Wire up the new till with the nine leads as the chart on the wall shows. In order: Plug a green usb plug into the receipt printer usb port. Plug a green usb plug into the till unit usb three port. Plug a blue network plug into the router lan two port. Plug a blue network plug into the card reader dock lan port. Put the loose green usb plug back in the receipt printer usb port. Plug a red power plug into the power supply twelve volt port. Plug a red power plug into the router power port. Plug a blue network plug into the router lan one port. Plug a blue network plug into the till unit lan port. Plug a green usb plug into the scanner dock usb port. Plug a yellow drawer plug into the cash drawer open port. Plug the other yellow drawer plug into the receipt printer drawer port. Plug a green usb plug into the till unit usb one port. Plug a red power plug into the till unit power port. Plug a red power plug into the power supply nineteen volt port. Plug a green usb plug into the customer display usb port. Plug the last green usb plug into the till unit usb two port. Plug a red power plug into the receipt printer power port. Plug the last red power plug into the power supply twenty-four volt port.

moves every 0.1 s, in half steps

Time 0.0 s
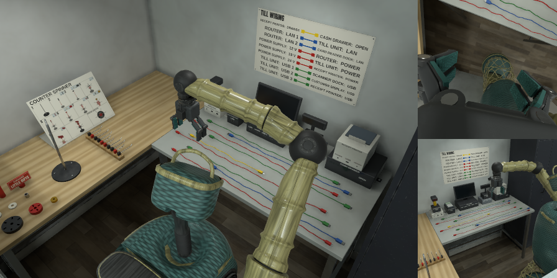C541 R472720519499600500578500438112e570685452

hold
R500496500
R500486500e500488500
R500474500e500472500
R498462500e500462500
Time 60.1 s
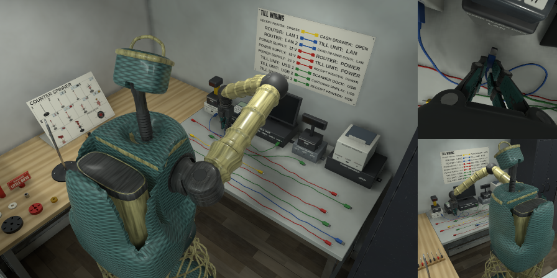C541 R514817650501600503576501435013e559694558

hold
R502500498
R500500500
hold
R500500508
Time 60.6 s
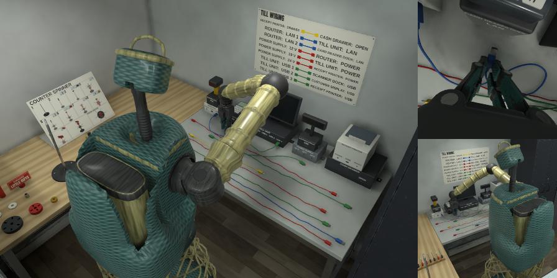C541 R515817650501600503576501435013e560694557

R503498518498498500500
R505498524e495522510
R505500524498500502500
R507500522
R509498519500500500500
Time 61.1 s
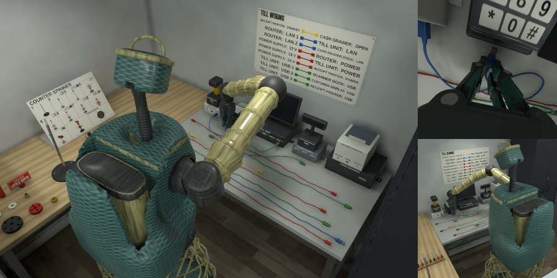C541 R516817656500600501577501436013e558698559

R511500515
R513500517
R513500517
R517498521
R511498515
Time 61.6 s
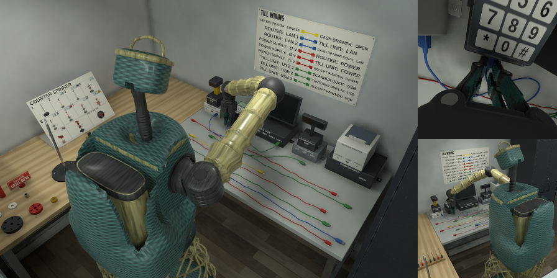C541 R519817659500600500576500436013e557701561

R506500508
R500500500
hold
R500498500
hold
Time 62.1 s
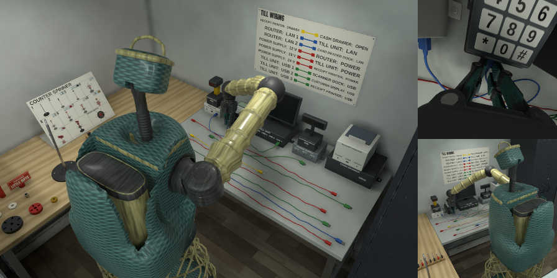C541 R519817660501600501577500436013e557700561

hold
hold
R500498500500500500516
hold
hold
hold
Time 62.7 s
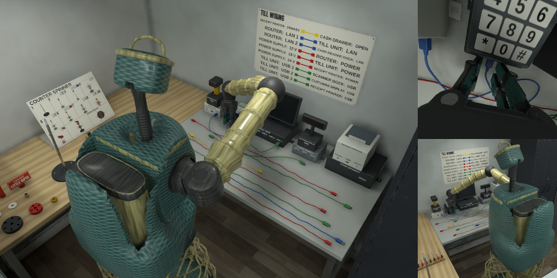C541 R519817660501600501577500436029e557700560

R498490498
R496472496e506486492
R492458494500506500500e507478490
R491458489500516500500
R491460489500526500500
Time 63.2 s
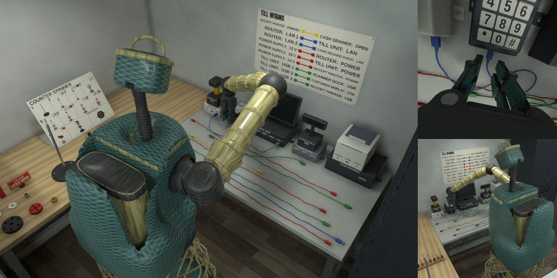C541 R518809658501600501573500431029e558695559

R493462488500534500500
R495466484500536500500
R501470482500536500500e503468486
R503476478498536500500
R507482476498536502500
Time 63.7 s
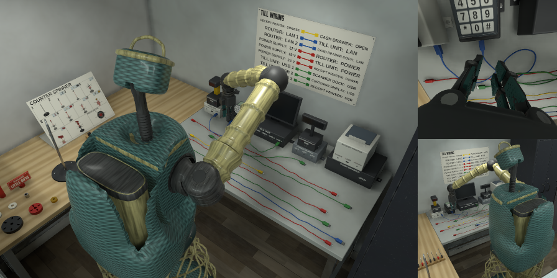C541 R517800653501600501543500410029e558685555

R512486475500536500503
R518490473500536500500e511474481
R520494471500536500504e515478479
R524500467500536502500
R524502465500536502500
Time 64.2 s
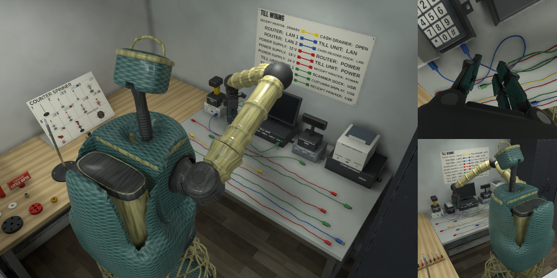C541 R523799645500600501510501401034e560677550

R526500467498536500500
R526500467498536500504
R526500467500536500500e511478479
R526500466500536500500e513480477
R526502466500536500500e509480481
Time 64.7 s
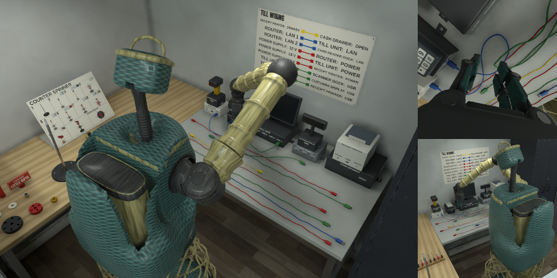C541 R530799636501600501476501403038e563671544

R526502466500536500503
R524502467500536500500
R524502465498536500500
R526500467498536500500e507480480
R522500469500532500503
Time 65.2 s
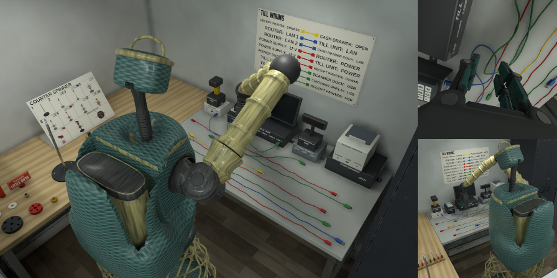C541 R537800627500600500445501417044e564664539

R520500475500526500500
R513500483500518500500
hold
hold
hold
hold
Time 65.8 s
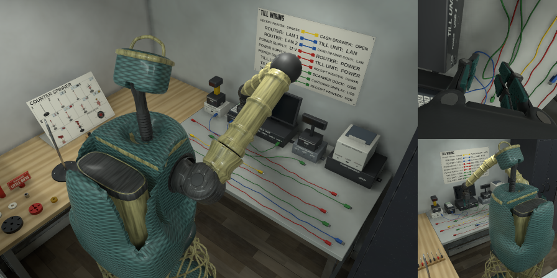C541 R539800624500600501436501423044e564661537

hold
R498500500
hold
R498498500
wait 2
R492510508500502502493
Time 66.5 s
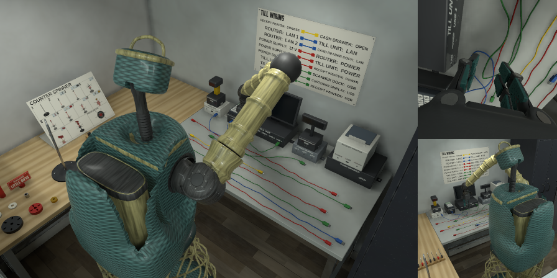C541 R539800624500600501436501423044e564661537

R483522515500502502483
R477532521
R475536521500500500496e486528531
R481534513e490528525
R492532508e495522518
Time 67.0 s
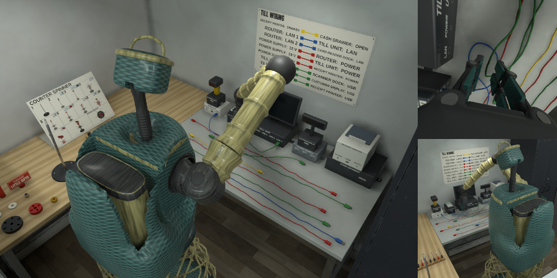C541 R533808629499600500435500424026e561668544

R496530502e497520514
R498526500
R498516500
R500506500
hold
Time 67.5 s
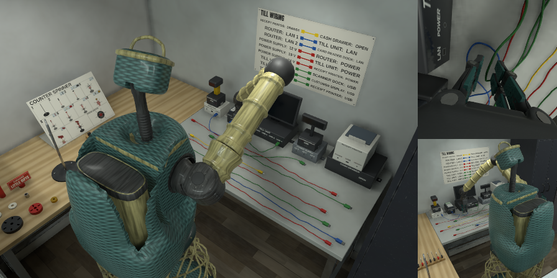C541 R533813629499600501435500424026e560671546

R500498500500500500474
R500498500
hold
hold
hold
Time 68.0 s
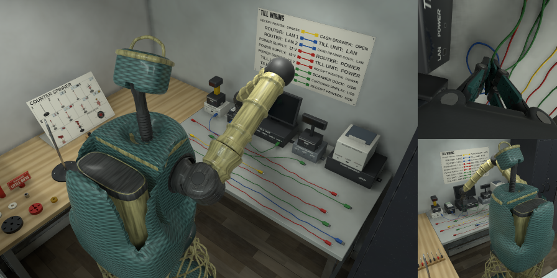C541 R533813629499600500435500424003e561671546

hold
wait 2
R507484488500496500500
R515468477500490500500
R520454469500486500500
R522450467500486500500e529470456
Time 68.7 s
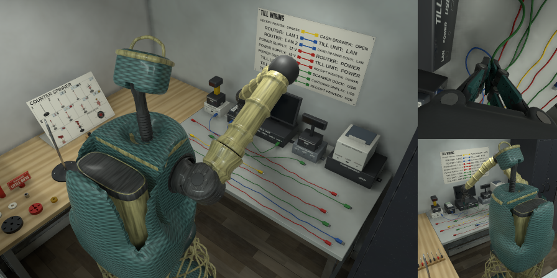C541 R537806624500600501442501419003e563666541

R526450466498486500500e535472450
R528454464498484500500e533474448
R532460460500482500500e531476448
R535466456500480500500e535482446
R539476454498472500500e541492444
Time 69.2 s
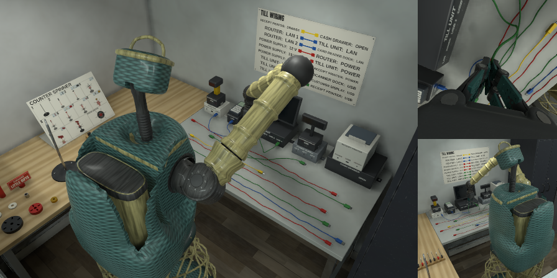C541 R545795612500600501456501410003e572659526

R541484454498466500500e543500445
R545492453498464500500e548504443
R547498451500464500500e548508443
R547502447500462500500e546510441
R549502449500462500500e544512439
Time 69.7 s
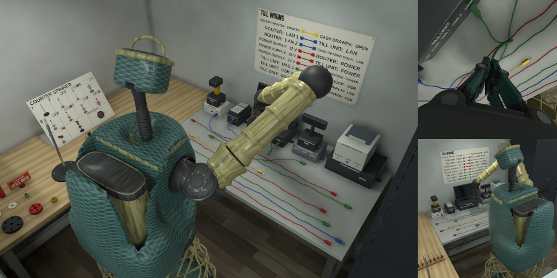C541 R556793600500600501487501401003e584660510

R549500449498462500500e542512438
R549500449498464500500e540514438
R549500449500464500500e538514436
R549502449500464500500e536516436
R549502449500462500500e532516436
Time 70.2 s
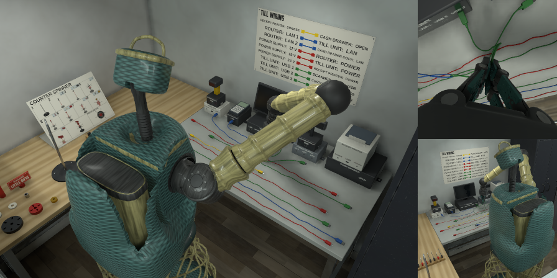C541 R571794584499600501525501403003e595664491

R547504451498462500500e530518438
R545506455498464498500e530522442
R545514457500464498500
R542522460500466500500
R538528466498472500500
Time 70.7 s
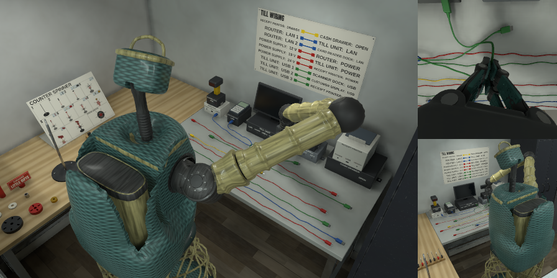C541 R584798572499600500556501417003e603670475

R536536472498478498500e518530475
R534544474500480498500e517532479
R530548476500482500500e515532487
R527550484500484500500e514530497
R525554487500486500500e512530503
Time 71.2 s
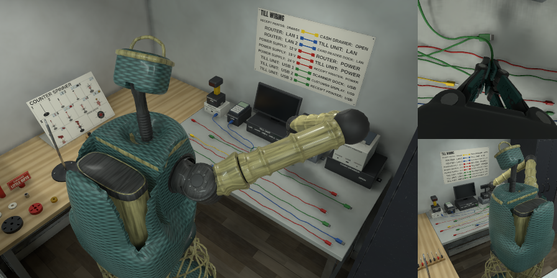C541 R592811566500600500569500428003e607679471

R525552487500486498500e512530501
R521548487500486498500
R519540489502488500500
R510524495500492500500
R502506498
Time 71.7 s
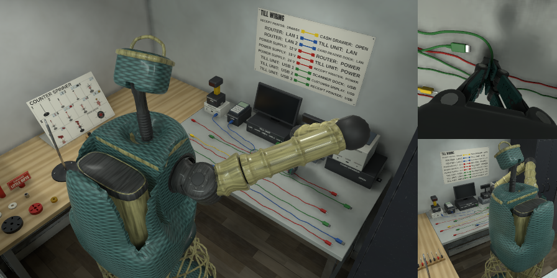C541 R597821563500600500576500435003e609685471

hold
hold
hold
R500500500500500500519
hold
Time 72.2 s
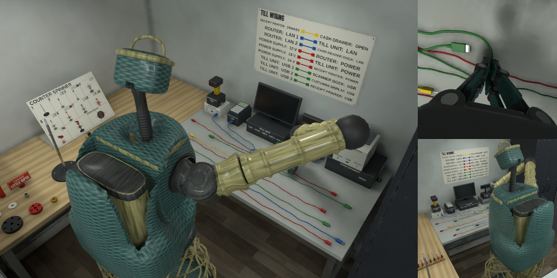C541 R597821563500600500576500435009e609685472

hold
hold
R498496500
R498482500
R498464500500498500500
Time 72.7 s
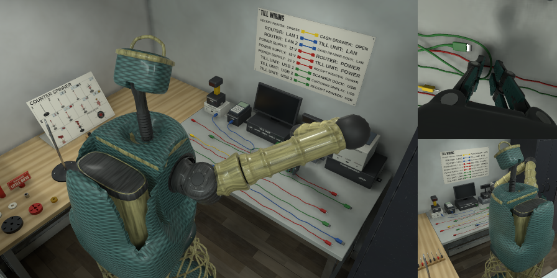C541 R597818563500600500576500435022e609684471

R498454502500488500500e497484478
R498454502500476500500e500490474
R498456504500468500500e499490478
R494458506500466500500e497488484
R487466511500464500500e496490496
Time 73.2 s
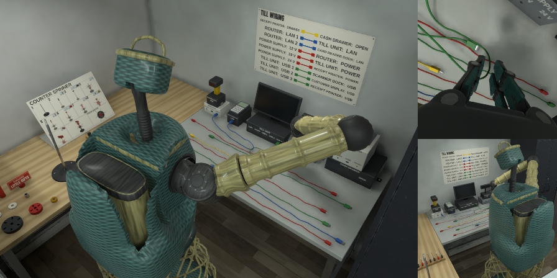C541 R596807564500600500590500457022e608681465

R483472517500464500503e498494502
R477478523500464500500
R473486522498464500505
R468494528500466500500
R466498534500466500500
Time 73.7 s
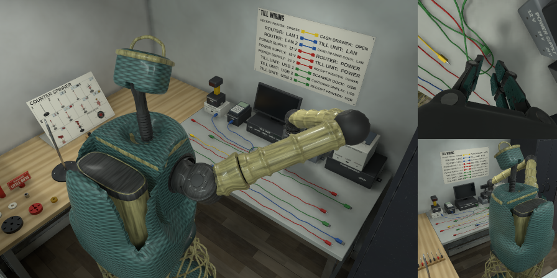C541 R589802571500600500599500489027e607679470

R462500536500464500500e496504540
R462500536500464500505e496508538
R462502536500464500500e494506540
R462500536502464500500
R462500536502464500500
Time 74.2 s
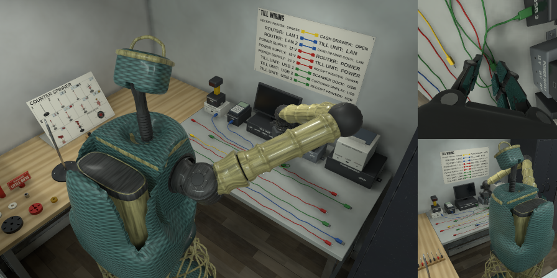C541 R579803581500600500597500524032e605680481

R464500536500466500504
R464502536500466500500e492508540
R462502536500464500500
R462500534500464500500
R462500534502464502504
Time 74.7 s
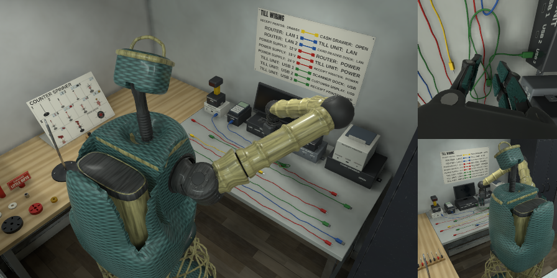C541 R569803591500600500584500555039e602681493

R466502532502466502500e492512532
R472508528500470500500e494514532
R479516521500480500500
R485522513500490500500
R492516506
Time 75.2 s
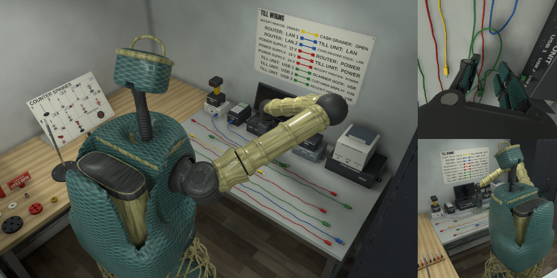C541 R563807597500600500571500570040e601684501

R496506502502498500500
R500500500
hold
R500500502500500500495
R497510514500498500500
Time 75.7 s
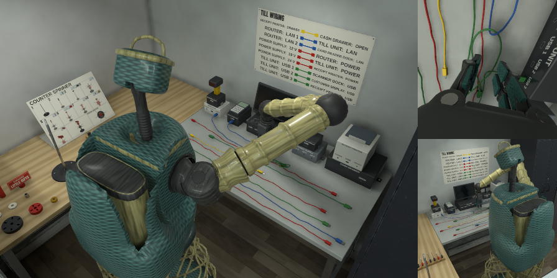C541 R563807597500600501571500571035e601684502

R496522530500496500494
R498532538498494498500
R500534534500494498500e492530536
R499536520500496500500
R500536508
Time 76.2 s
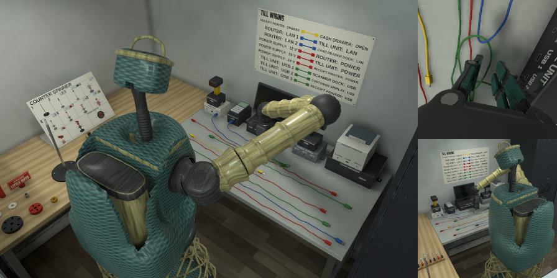C541 R563817605500600500568500574030e599691511

R498536502
R498532502502500498497
R498520500
R500506498500500500500
hold
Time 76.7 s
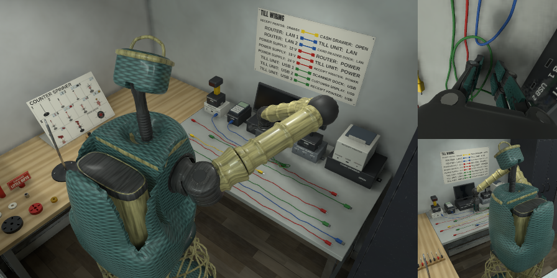C541 R563822605500600500567500574027e598693514

R500498500500500500473
hold
R500500500
hold
hold
hold
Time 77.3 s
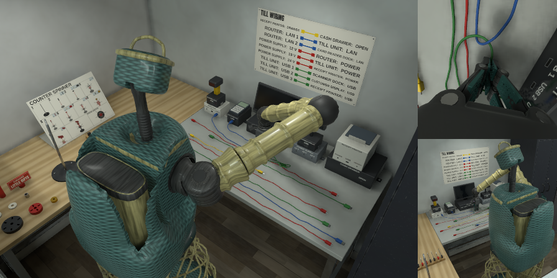C541 R563822605500600500567500574002e598693514

R496478502e502494492
R494456506
R494438506
R492432508e497466486
R492428508e497468484
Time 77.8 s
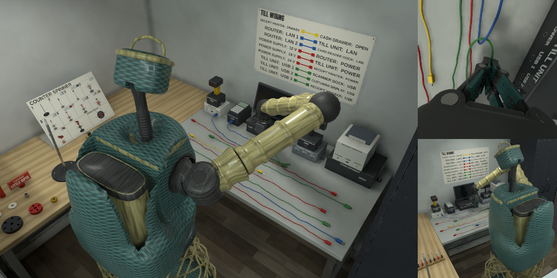C541 R562812606501600500567499574002e598687511

R492430508e495468486
R492430508e495466486
R490428507e493466488
R492430508e493468488
R494430508e493470488
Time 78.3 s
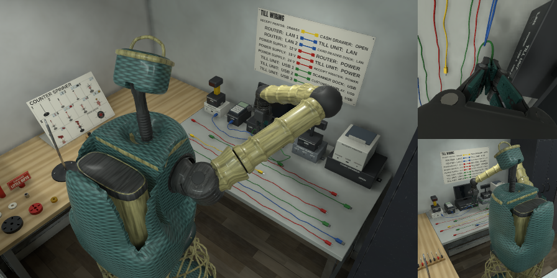C541 R559791608500600500567499574002e596678507

R494432508e493470486
R494436504e493472486
R496440504e495474486
R498442502e495476488
R498448502e495478488
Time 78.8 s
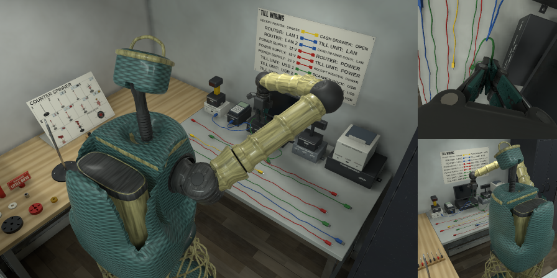C541 R558774609500600500567500574002e594671503

R500448500e495480486
R500446500e495478486
R498446500e495478486
R498446502e495480488
R500446500
